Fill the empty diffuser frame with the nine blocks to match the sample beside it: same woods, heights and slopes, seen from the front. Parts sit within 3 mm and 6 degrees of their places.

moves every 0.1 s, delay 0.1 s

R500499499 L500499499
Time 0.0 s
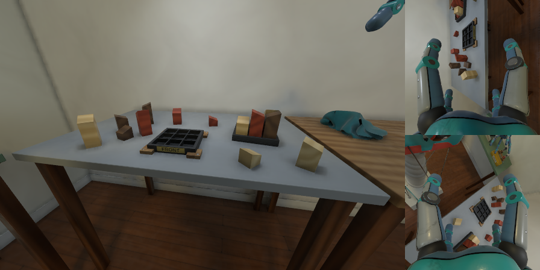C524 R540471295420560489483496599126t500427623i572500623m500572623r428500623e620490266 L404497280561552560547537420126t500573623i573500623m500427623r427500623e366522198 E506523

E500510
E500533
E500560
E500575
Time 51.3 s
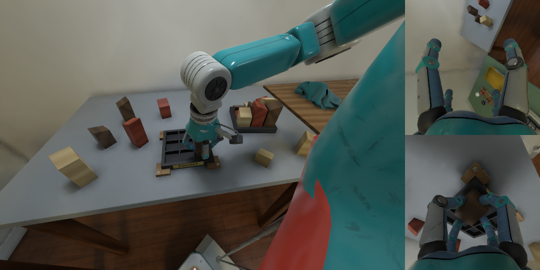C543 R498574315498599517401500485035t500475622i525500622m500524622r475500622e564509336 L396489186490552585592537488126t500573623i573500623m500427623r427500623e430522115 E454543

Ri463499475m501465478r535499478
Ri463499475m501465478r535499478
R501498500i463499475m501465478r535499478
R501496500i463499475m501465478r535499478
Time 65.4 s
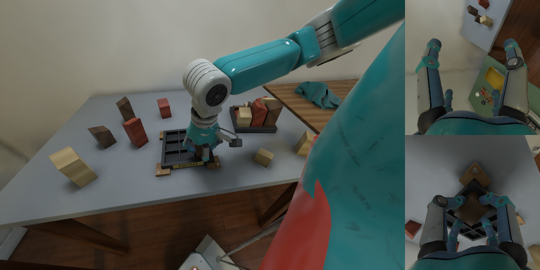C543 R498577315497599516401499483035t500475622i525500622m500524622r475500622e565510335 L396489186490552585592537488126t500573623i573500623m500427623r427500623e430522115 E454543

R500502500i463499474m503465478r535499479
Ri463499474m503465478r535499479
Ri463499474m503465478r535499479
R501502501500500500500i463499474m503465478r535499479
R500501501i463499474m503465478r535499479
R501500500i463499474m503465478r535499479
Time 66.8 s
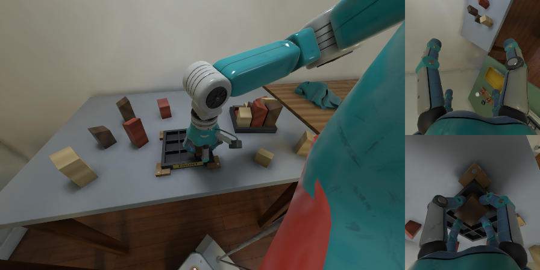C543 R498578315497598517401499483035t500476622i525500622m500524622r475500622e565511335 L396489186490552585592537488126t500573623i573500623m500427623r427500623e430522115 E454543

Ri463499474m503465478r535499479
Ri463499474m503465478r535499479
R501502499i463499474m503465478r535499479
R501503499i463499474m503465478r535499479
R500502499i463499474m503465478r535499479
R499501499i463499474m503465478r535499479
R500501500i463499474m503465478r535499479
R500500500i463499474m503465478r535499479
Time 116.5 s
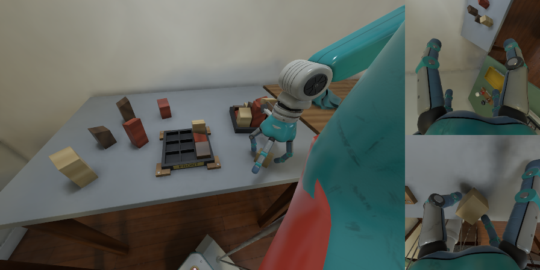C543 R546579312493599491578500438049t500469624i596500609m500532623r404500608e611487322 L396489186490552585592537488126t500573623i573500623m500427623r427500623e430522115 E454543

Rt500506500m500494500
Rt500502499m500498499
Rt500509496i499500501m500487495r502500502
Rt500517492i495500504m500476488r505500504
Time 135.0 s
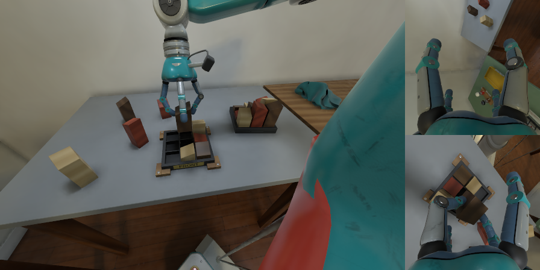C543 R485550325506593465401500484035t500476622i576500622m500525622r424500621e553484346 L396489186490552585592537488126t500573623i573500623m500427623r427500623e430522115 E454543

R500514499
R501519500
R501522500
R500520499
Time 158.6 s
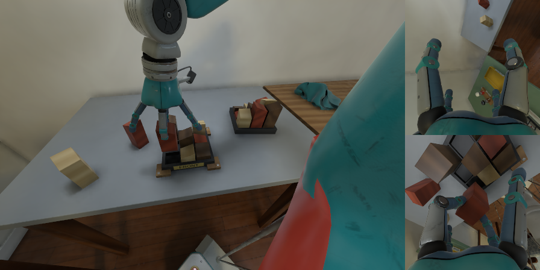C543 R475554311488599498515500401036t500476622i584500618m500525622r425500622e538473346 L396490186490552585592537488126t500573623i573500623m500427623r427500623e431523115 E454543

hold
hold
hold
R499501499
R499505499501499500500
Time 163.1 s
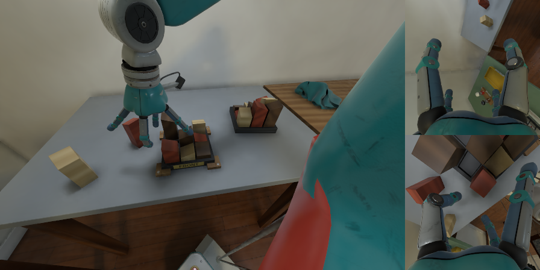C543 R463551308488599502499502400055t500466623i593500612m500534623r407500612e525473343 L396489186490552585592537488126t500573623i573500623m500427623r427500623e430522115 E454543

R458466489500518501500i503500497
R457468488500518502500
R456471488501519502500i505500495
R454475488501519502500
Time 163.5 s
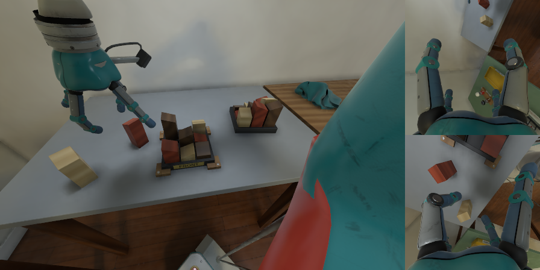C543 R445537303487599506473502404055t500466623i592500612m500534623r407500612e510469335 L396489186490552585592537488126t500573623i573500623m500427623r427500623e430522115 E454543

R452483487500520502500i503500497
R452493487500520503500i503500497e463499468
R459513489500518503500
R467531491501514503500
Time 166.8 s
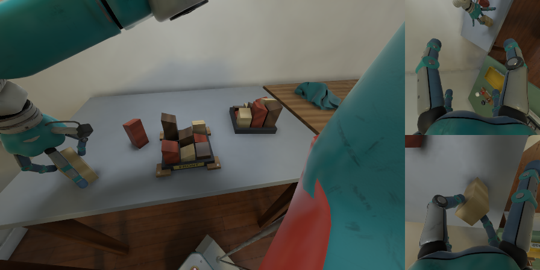C543 R417565296486598512437501423040t500474624i596500609m500527624r408500612e489489310 L396489186490552585592537488126t500573623i573500623m500427623r427500623e431523115 E454543

Rt500514494i497500502m500479490r499500499
Rt500516492i495500504m500475487r502500502
R501498500500501501500i495500504m500477489r504500503
R503492501500502503500t500517492i496500503m500477489r504500503e504492511
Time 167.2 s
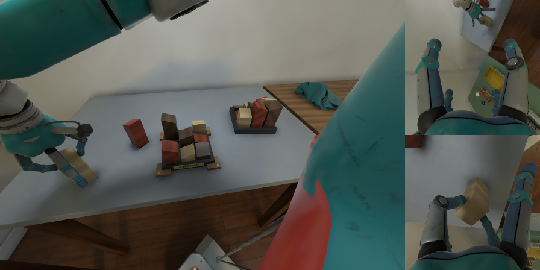C543 R417565296486598512437501423036t500475623i589500614m500525623r410500614e490489310 L396489186490552585592537488126t500573623i573500623m500427623r427500623e431523115 E454543

R507485504500503506500t500518491i497500502m500475487r504500503
R514479507500505510500m500474487r504500503
R522476509501506515500t500518491m500474486r502500502
R531473512500508519500t500519491i501500499m500473486
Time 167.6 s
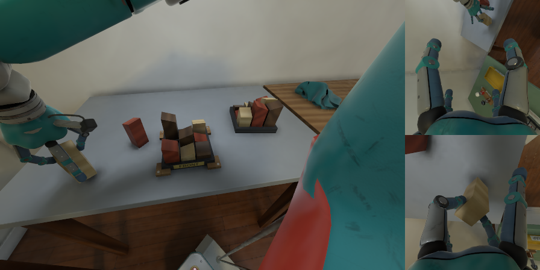C543 R419559298478597513433495426036t500476623i584500618m500525623r414500617e494484318 L396489186490552585592537488126t500573623i573500623m500427623r427500623e430522115 E454543

R537471514499510521500
R540469515498512520500
R542469516498513517500
R543468517497514511500
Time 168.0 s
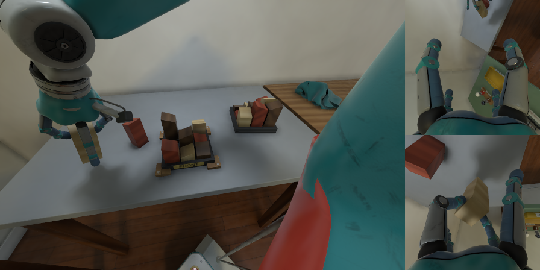C543 R433547304453586518428474436036t500476622i581500620m500525623r417500619e513479336 L396489186490552585592537488126t500573623i573500623m500427623r427500623e430522115 E454543

R544469518496514504500
R543471518495515495500
R542473518494515488500
R539476518493515482500
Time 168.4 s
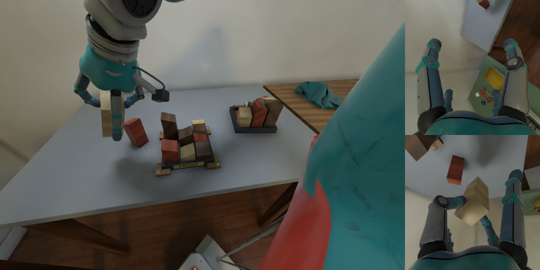C543 R452535312451584524418465454036t500476622i581500620m500525623r417500619e532474345 L396489186490552585592537488126t500573623i573500623m500427623r427500623e430522115 E454543

R536481517493515479500
R531489514493514479500
R526498511493511480500e500488500 Le501500500
R518509508495508486500
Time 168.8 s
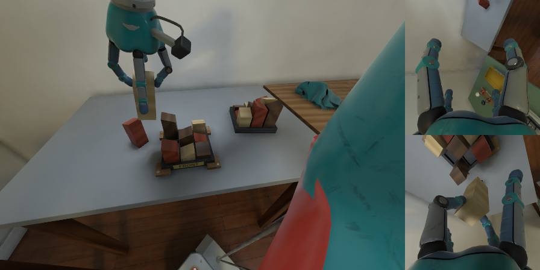C543 R468528320481595523404486476036t500476622i581500620m500525623r417500619e538464347 L396489186490552585592537488126t500573623i573500623m500427623r427500623e430522115 E454543

R510516505497505492500
R504516501
R501510500
R500504499500500499500
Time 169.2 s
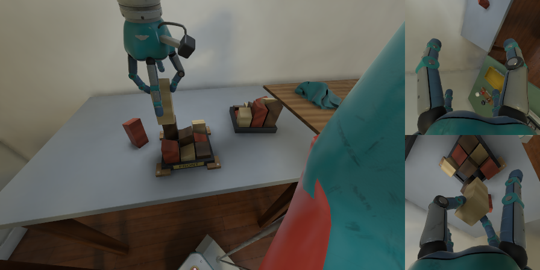C543 R474533322496598518401499485036t500476622i581500620m500525623r417500619e537465347 L396489186490552585592537488126t500573623i573500623m500427623r427500623e430522115 E454543

hold
hold
hold
hold
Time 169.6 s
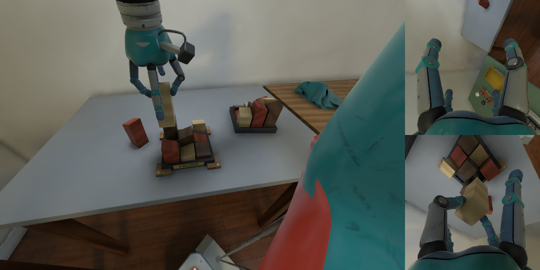C543 R474535322497598518401500485036t500476622i581500620m500525623r417500619e537466346 L396489186490552585592537488126t500573623i573500623m500427623r427500623e430522115 E454543

R500502500500499500500
R499507501
R499514501499499500500
R499520501
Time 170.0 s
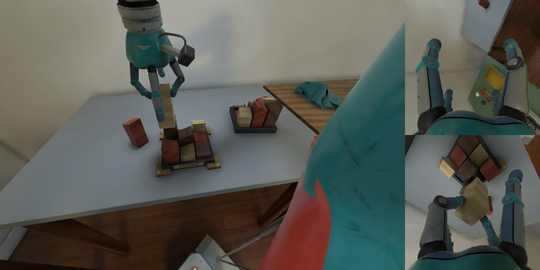C543 R473536322497598518401500484036t500476622i581500620m500525623r417500619e537467346 L396489186490552585592537488126t500573623i573500623m500427623r427500623e430522115 E454543

R500526500
R500530499
R500528499
R500524500
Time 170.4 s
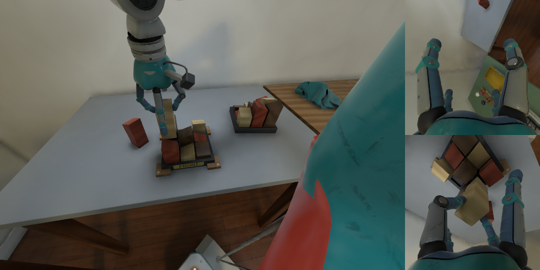C543 R473549322497598517401500483036t500476622i581500620m500525623r417500619e535476345 L396489186490552585592537488126t500573623i573500623m500427623r427500623e430522115 E454543

R500518500
R500512499
R501507499
R501503500
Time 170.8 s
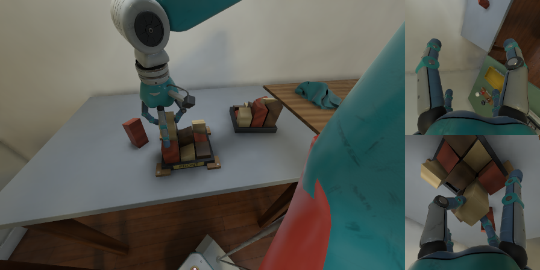C543 R473557323497598517401500483036t500476622i581500620m500525623r417500619e535479345 L396489186490552585592537488126t500573623i573500623m500427623r427500623e430522115 E454543

hold
hold
hold
hold
hold
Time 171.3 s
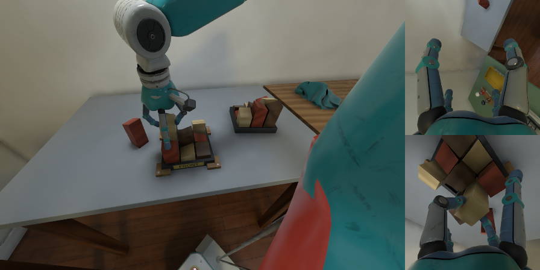C543 R473558323497598517401500483036t500476622i581500620m500525623r417500619e535480345 L396489186490552585592537488126t500573623i573500623m500427623r427500623e430522115 E454543

hold
R500500499500500499500
R500501499
R500503499
R500504499
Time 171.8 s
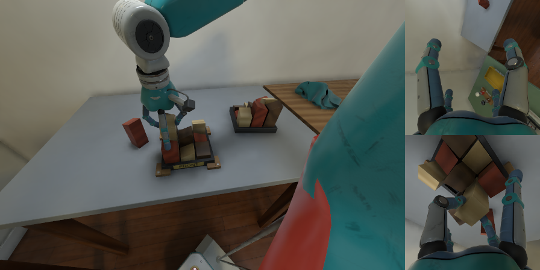C543 R473558323498598518401501483036t500476622i581500620m500525623r417500619e534481344 L396489186490552585592537488126t500573623i573500623m500427623r427500623e430522115 E454543

R500505499
R500504499e497500499
R500504500
R500504500
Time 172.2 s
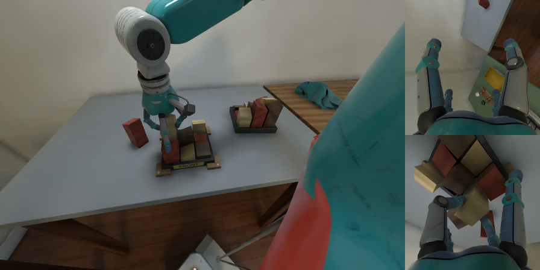C543 R473561322498598517401501483036t500476622i581500620m500525623r417500619e533481344 L396489186490552585592537488126t500573623i573500623m500427623r427500623e430522115 E454543

R501505500
R501503500
hold
hold
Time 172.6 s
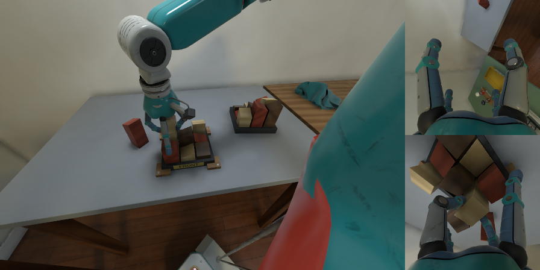C543 R473563322498598518401501483036t500476622i581500620m500525623r417500619e533482344 L396489186490552585592537488126t500573623i573500623m500427623r427500623e430522115 E454543

R500500500t500510496i502500499m500485494r499500500
R500501500t500499500i501500500m500499500
R500500500t500499500m500501500
Rt500498500m500503500
R501498500t500497500i499500500m500504500r501500501
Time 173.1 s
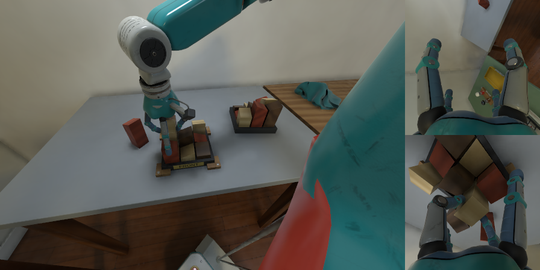C543 R473563322498598517401501483040t500473623i581500620m500527623r416500618e533483344 L396489186490552585592537488126t500573623i573500623m500427623r427500623e430522115 E454543

R500496500t500496500i504500497m500505500r497500498
R500491500t500496500i510500493r492500494
R499486500501499501500t500496500i511500492m500504500r492500494
R496479500502496504500t500496500i510500492m500504500
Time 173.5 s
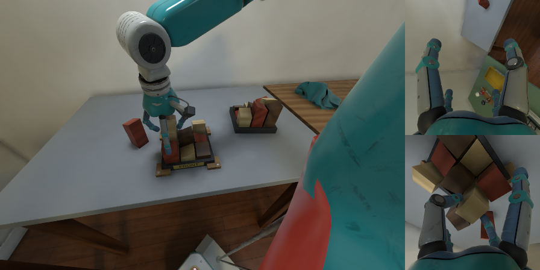C543 R473561323498598518401501483049t500469623i586500616m500531623r414500617e533482344 L396489186490552585592537488126t500573623i573500623m500427623r427500623e430522115 E454543

R492473502503493507500i507500494
R487469504506488511500i505500496
R481469505508483514500r497500497
R476469507509480513500i502500499r497500497
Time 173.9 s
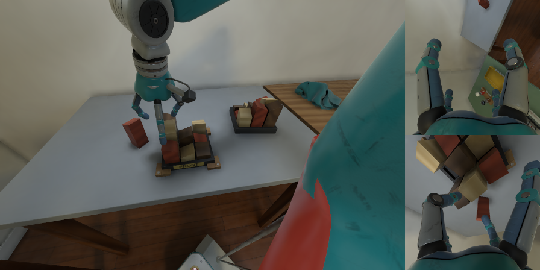C543 R467548324479595524407488466056t500466623i595500609m500535623r409500613e537475346 L396489186490552585592537488126t500573623i573500623m500427623r427500623e430522115 E454543

R472471508510478509500
R468475508510476504500r496500497
R466482509509475499500
R466496510508476494500r497500498e475489494
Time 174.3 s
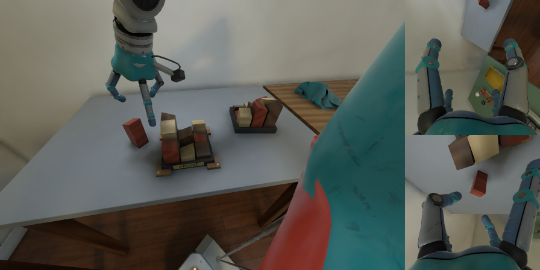C543 R453538328464589526425489434056t500466623i596500608m500535623r408500612e533468346 L396489186490552585592537488126t500573623i573500623m500427623r427500623e430522115 E454543

R469512509507478492500r497500497e470499491
R479527506504485494500r497500497e477511492
R489536503502492497500
R497535501
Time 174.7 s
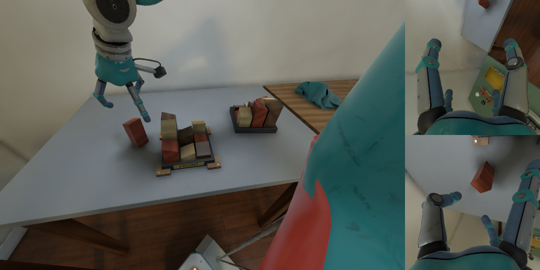C543 R444546331466591524442500419056t500466623i596500609m500535623r405500610e525469343 L396489186490552585592537488126t500573623i573500623m500427623r427500623e430522115 E454543

R500527500
R500517499
R500509499
R501504500500500500500
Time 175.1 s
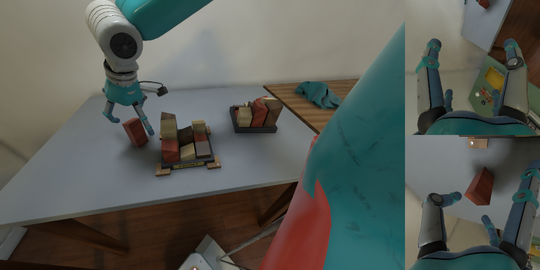C543 R443557331466591524443500418056t500466623i596500609m500535623r404500608e522477341 L396489186490552585592537488126t500573623i573500623m500427623r427500623e430522115 E454543

hold
hold
hold
hold
R500503500500498500500t500502500m500497500
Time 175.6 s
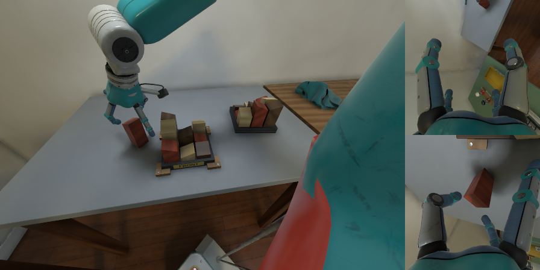C543 R443557331466591524443500418056t500466623i596500609m500535623r404500608e522477341 L396489186490552585592537488126t500573623i573500623m500427623r427500623e430522115 E454543

R500508500500497500500t500506499i498500502m500491498r503500503
R500512499t500502500i499500500m500497500r500500501
R500513500t500499500i500500499m500502500
R500511499t500497501m500504501r499500499
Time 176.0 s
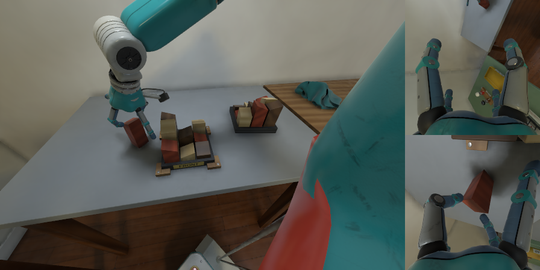C543 R443561331465591523445500416047t500469623i594500610m500530622r404500609e522479341 L396489186490552585592537488126t500573623i573500623m500427623r427500623e430522115 E454543

R501507500i502500498
R501503500i502500498
Ri502500498
R500499499
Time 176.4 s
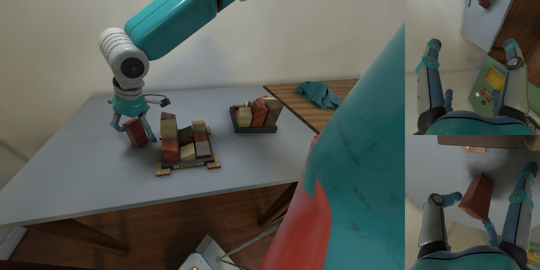C543 R443564331465591523445500416053t500466623i592500612m500533623r405500610e522482340 L396489186490552585592537488126t500573623i573500623m500427623r427500623e430522115 E454543

Ri502500498
Ri502500498
Ri502500498
Rt500506500i505500495m500492500
Rm500490500
Rt500506500m500495500
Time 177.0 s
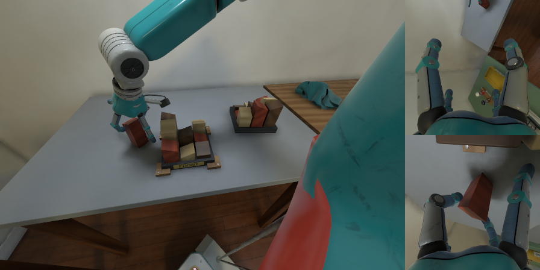C543 R443564331465591523445500417044t500471623i591500613m500528623r405500610e522482340 L396489186490552585592537488126t500573623i573500623m500427623r427500623e430522115 E454543

Rt500506500m500495500
Rt500506498m500492497r499500499
Rt500515493i502500498m500477489r501500501
Rt500522488i499500501m500467480r504500503
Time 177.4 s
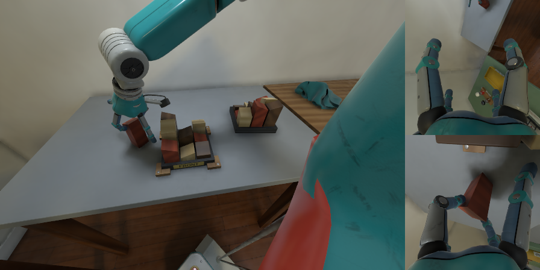C543 R443565331465591523445500417037t500475623i592500612m500525623r406500610e522482340 L396489186490552585592537488126t500573623i573500623m500427623r427500623e430522115 E454543

Rt500520490i497500503m500470484r506500505
R500494500t500521490i496500503m500470484r506500504
R500486500t500521489i496500503m500469482r505500504
R501476500i496500503r506500504
